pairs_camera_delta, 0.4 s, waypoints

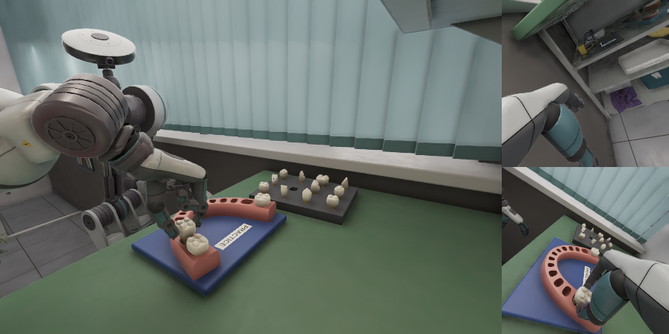R -128 111 457, 5 95 32, 73 -25 64, 16, tips 22 33 153, 23 83 155, 9 56 78. L -222 250 1161, 4 95 30, -94 -7 33, 119, tips 21 14 152, 30 -130 154, 6 -130 154. Base. Camera 1423, -4 -95 -30

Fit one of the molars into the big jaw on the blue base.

R: position x=+0 y=+19 z=+6 rotation rx=+0.1 ry=+1.2 rz=+0.3 grip=-15 thumb thumb_x=+1 thumb_y=+16 thumb_z=-4 index index_x=+2 index_y=-16 index_z=-4 middle middle_x=+0 middle_y=+0 middle_z=+0 | L: position x=+0 y=+0 z=+0 index index_x=+0 index_y=+0 index_z=+0 middle middle_x=+0 middle_y=+0 middle_z=+0 | base forward=+1 left=+0 turn_left=+0.0
